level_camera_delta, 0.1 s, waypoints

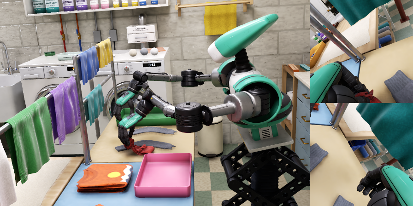R -190 585 1706, 0 100 -1, -90 0 -44, 33, tips 15 23 124, 21 71 125, 4 71 125, -12 72 122, -27 74 109. L -171 611 1474, -10 99 -3, 94 10 32, 0, tips 15 -39 126, 21 -54 127, 4 -52 127, -12 -47 122, -27 -49 110. Base. Camera 675, -2 29 96, 100 8 0

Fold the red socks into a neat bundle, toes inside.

R500500499501500500499t500500500i500499500m500500500r500500500l500500500 L516490506496508510500t502472489i498517494m501509496r500500500l499499500 B500500500
